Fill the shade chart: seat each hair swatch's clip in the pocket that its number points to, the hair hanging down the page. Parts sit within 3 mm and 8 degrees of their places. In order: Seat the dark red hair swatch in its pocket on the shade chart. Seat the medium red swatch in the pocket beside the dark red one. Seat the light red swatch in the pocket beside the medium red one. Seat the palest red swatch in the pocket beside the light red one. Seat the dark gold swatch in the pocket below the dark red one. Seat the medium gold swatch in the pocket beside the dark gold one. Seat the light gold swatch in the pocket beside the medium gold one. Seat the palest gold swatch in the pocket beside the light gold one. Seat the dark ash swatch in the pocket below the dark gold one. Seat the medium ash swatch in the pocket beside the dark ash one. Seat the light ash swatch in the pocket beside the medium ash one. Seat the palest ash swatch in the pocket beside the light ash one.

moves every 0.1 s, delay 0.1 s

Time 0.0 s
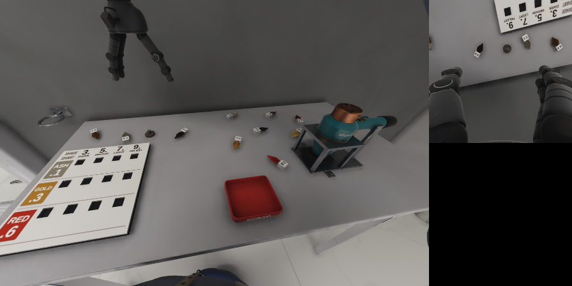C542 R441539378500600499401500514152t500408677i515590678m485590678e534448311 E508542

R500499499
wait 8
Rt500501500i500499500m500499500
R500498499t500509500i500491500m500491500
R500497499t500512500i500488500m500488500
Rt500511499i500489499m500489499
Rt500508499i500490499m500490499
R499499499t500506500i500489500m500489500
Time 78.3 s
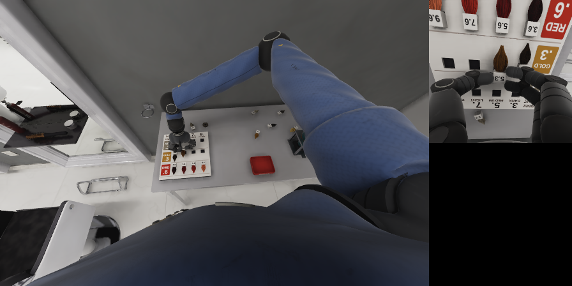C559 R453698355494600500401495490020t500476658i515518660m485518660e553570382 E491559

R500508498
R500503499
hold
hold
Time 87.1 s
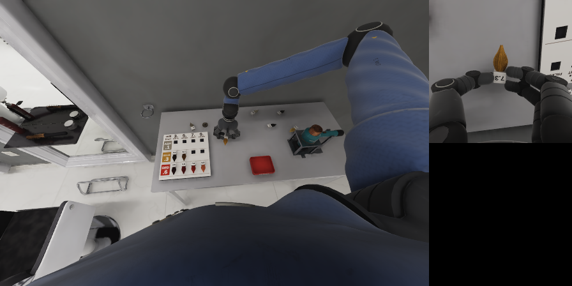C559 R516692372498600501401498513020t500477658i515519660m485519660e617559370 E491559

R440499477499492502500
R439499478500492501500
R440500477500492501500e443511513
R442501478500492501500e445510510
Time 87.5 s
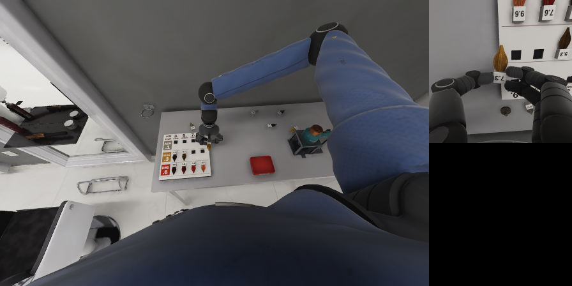C559 R489692363496600500400496501019t500477658i515519660m485519660e592562378 E491559

R447508480500494502500e450514506
R457516483500497501500e458518503
R474518489
R489517496
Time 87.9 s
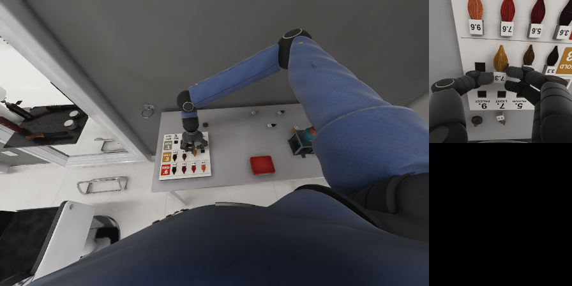C559 R469697356496600499400496494019t500477658i515519660m485519660e569567382 E491559

R498514499
R500508499
hold
R499500499
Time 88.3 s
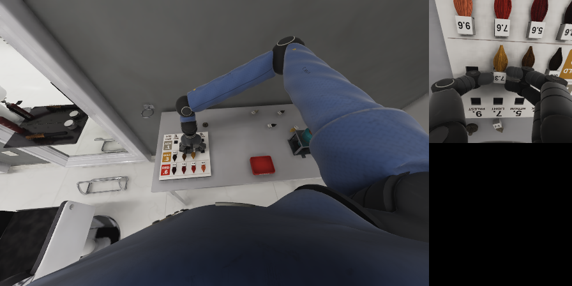C559 R468703355495600499400495494019t500477658i515519660m485519660e566573381 E491559

hold
hold
R500500499500499500500
R500502498
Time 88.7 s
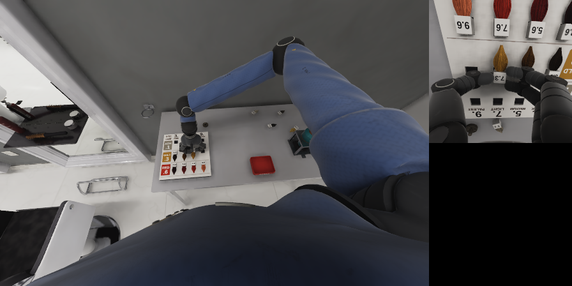C559 R468703355495600499400495494019t500477658i515519660m485519660e566573381 E491559

R500503498
R500503499
R499504499
R499504499
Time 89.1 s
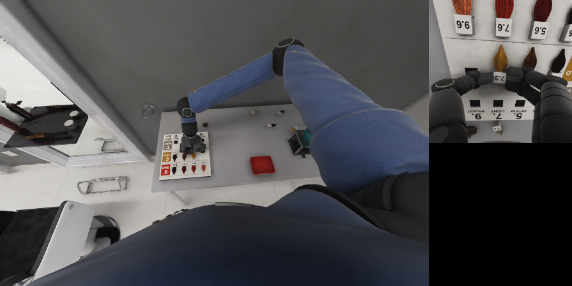C559 R468705355495600499400495493019t500477658i515519660m485519660e566574381 E491559

R499502499
hold
R500500499
hold
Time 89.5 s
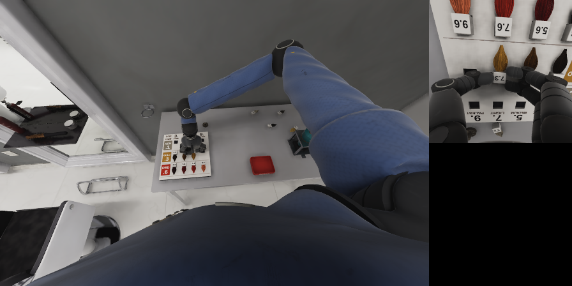C559 R468706355495600499400495493019t500477658i515519660m485519660e566575381 E491559

hold
hold
R499499499t500502499
Rt500501500i500499500m500499500
Rt500499500i500501500m500501500
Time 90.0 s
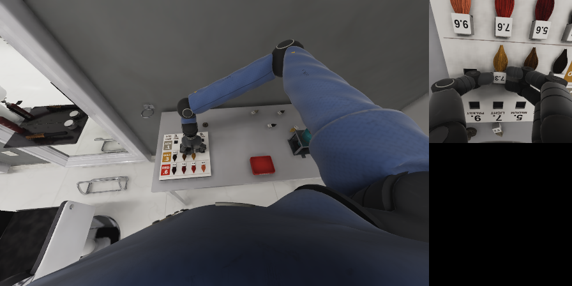C559 R468706355495600499400495493019t500477658i515519660m485519660e566575381 E491559

Rt500498500i500502500m500502500
Rt500496500i500504500m500504500
R500497499t500495500i500505500m500505500
R500488499t500493500i500510500m500510500
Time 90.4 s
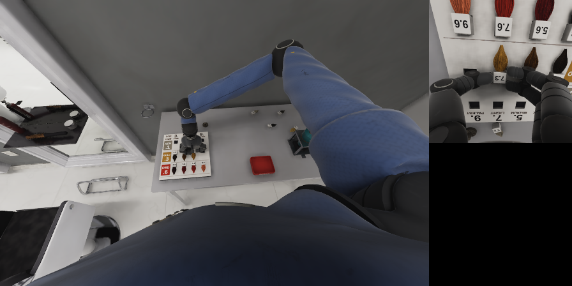C559 R468706355495600499400495493024t500474658i515521660m485521660e566575381 E491559

R503479500e506485502
R517472505e522477502
R533470511500502500500e540476499
R548477517500505500500e554481494
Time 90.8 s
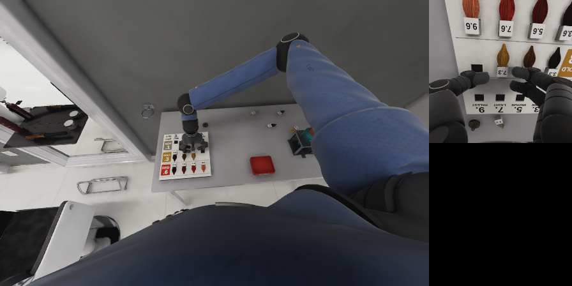C559 R472698356495600500400495493039t500468658i515530660m485530660e571568381 E491559

R556486521500507500500e561487489
R559494522499509499500e563491486
R558497522499511499500e559494483
R557499521499511499500e556493481
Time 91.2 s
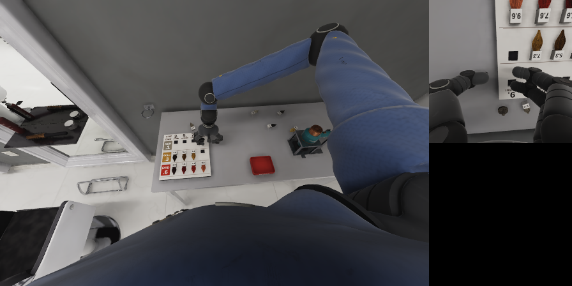C559 R495692365495600500400495503041t500467658i515531660m485531660e596562377 E491559

R557499521499511499500e556494478
R558499521499512499500e555495475
R559499522500512499500e553495473
R559499521500511499500e550495472
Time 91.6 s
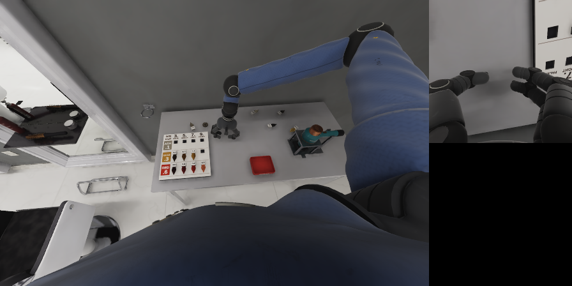C559 R523692376495600499403496523041t500467658i515531660m485531660e626558365 E491559

R558499521499511499500e545496472
R558499522499511499500e541495472
R559499522500511499500e539495471
R558499521500511499500e535496472
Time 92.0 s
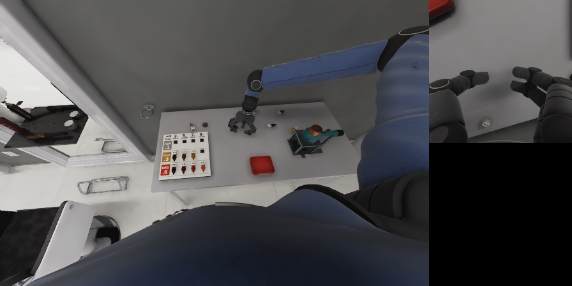C559 R546692384496600498407496537041t500467658i515531660m485531660e640556355 E491559

R559499521500512499500e532499472
R558499521500512499500e528499474
R558499520499511499500e525499475
R559498520499511499500e522498478
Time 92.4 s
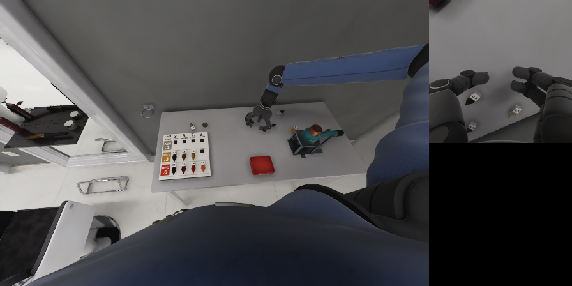C559 R572692394496600498415497553041t500467658i515531660m485531660e654554343 E491559

R559498519500511499500e521498477
R560499517500511499500e520502477
R560497515500511500500e517499480
R561499509500511499500e516499480
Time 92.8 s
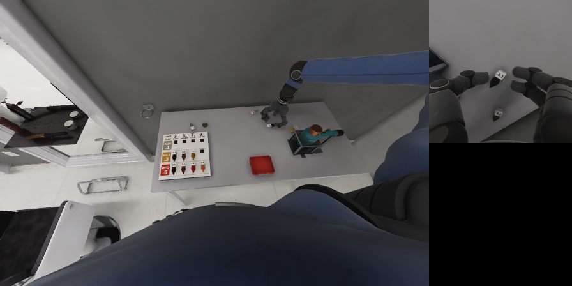C559 R598692402496600498425498566041t500467658i515531660m485531660e664553332 E491559

R562498506500511499500
R561502500500510499500
R561506497500508499500
R551514496500505500500e508504488
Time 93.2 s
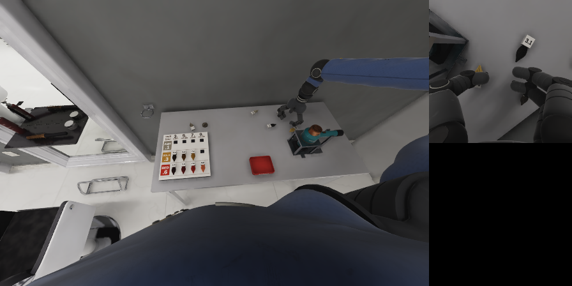C559 R629693405496600497438499579041t500467658i515531660m485531660e673554320 E491559

R538523495500503500500e502507497
R521523496
R507519497
R500510499
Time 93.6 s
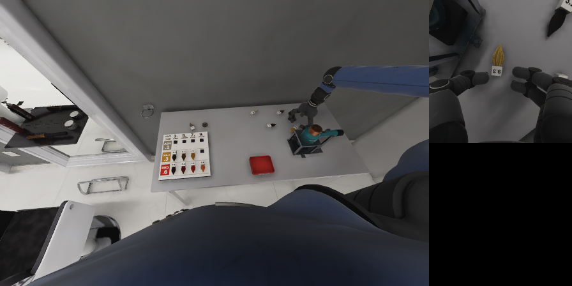C559 R643701403495600497441499581041t500467658i515531660m485531660e673556318 E491559

hold
hold
hold
hold
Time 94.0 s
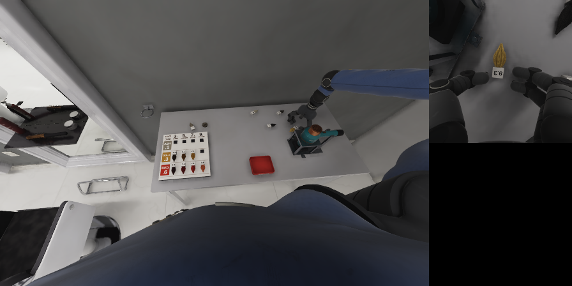C559 R644704403495600497441499581041t500467658i515531660m485531660e673557319 E491559

hold
hold
R498497499
hold
hold
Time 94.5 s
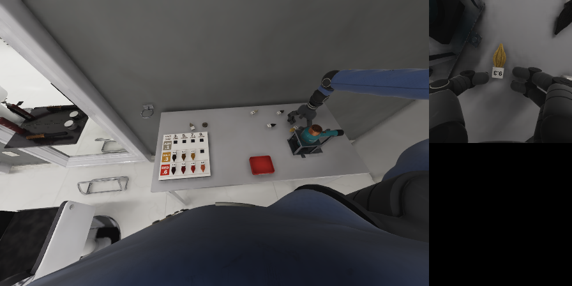C559 R643704403495600497441499581041t500467658i515531660m485531660e673557319 E491559

hold
R500504496498500502500t500507500i500495500m500495500
R500509494496499503500
R499509496497499502500i500495500m500495500
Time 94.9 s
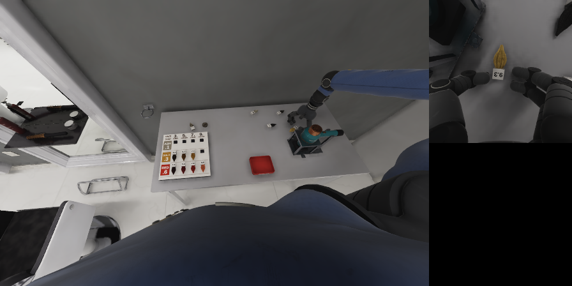C559 R644706403493600495441500581035t500471658i515529660m485529660e673557319 E491559

R499506498i500495500m500495500
R499503498t500501500i500495500m500495500
Rt500502500i500495500m500495500
Rt500503500i500495500m500495500
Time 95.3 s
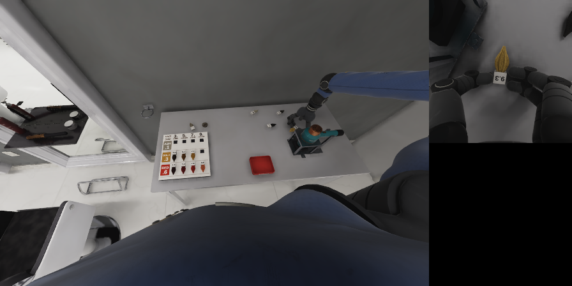C559 R643709402492599493440501580025t500475658i515523660m485522660e672559321 E491559

Rt500503500i500495500m500495500
Rt500504500i500495500m500495500
Rt500500499i500500499m500500499
R499497499t500502499i500499499m500499499
R499488499t500502498
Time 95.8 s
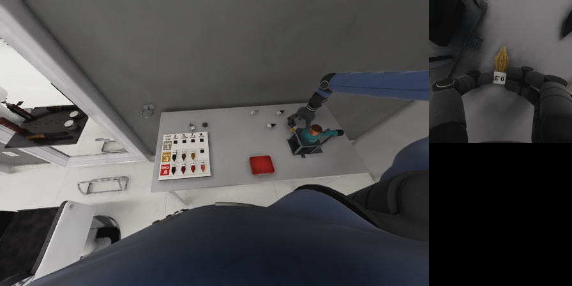C559 R643709402492599493440501580020t500476659i515519661m485519660e672559321 E491559

R496477500t500503498i500497499m500497499
R483466502500499500500t500503499
R469461506500497500500e496488507
R453470509500493500500i500497499e488491518
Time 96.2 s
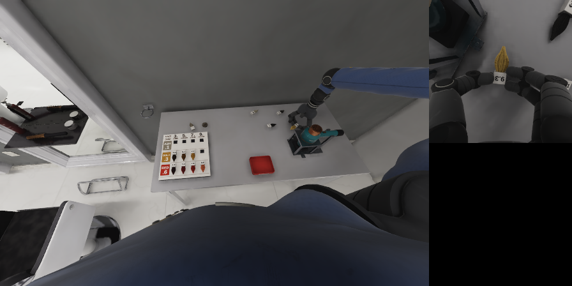C559 R640700403492599494440500580019t500477658i515519660m485519660e673556319 E491559

R442483509500490500500e481495528
R436493506500489500500e477498532
R435497501500488501500e478502528
R436498494500487501500e479503525
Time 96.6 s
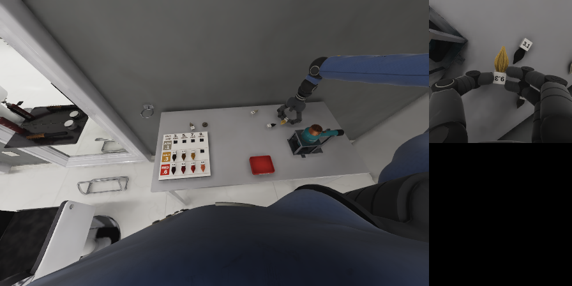C559 R617692407493600493430500571019t500477658i515519660m485518660e667553328 E491559

R437499487500487501500e479504525
R438498483500488501500e480504522
R438498480500487501500e479503522
R439497477500487501500e478502522
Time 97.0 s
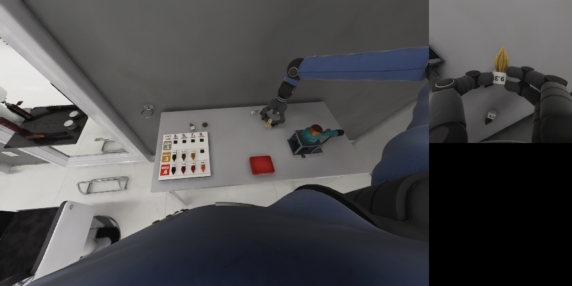C559 R587692402494599492416499555019t500477658i515519660m485518660e656553341 E491559

R440498476500487501500e476504523
R440498474500487501500e474504523
R441498474500488501500e473504523
R440498473500488501500e470506524
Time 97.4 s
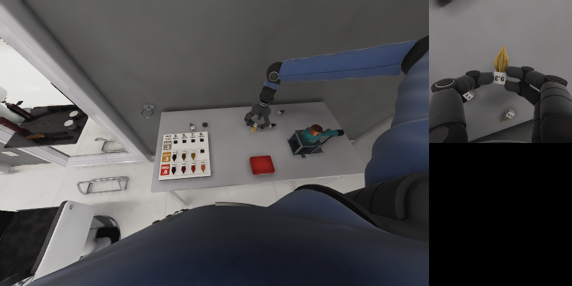C559 R564692393495599491408499539019t500477658i515519660m485518660e648555349 E491559

R441500472500487501500e468507524
R441496474500487502500e465505524
R442498472500487501500e460507525
R442499472500487501500e456508525
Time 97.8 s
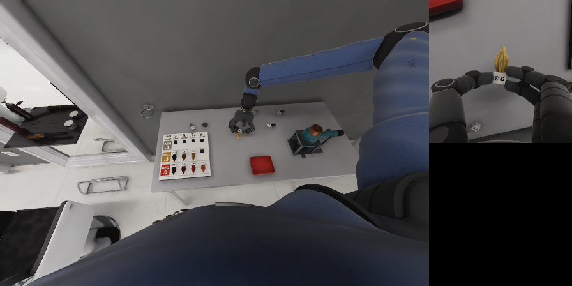C559 R538691382495599491402497521019t500477658i515519660m485518660e633556360 E491559

R441499472499487501500e455506524
R441499472499488501500e451507523
R442500472500488501500e449508521
R441502472500489501500e447510519
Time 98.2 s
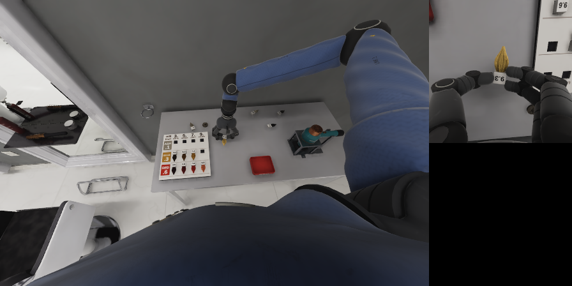C559 R513692370496599489400496502019t500477658i515519660m485518660e612558372 E491559

R442504473500490501500e447513516
R449510475500493501500e452518511
R458516479500496501500e461520507
R474518487e475518503
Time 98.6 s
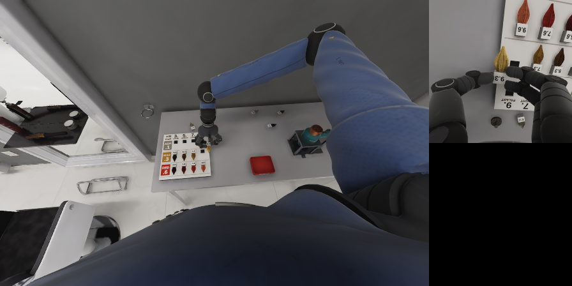C559 R489695359497599489401496487019t500477658i515519660m485518660e588564379 E491559

R489517493e489515500
R497512498
R499507499
R499503499
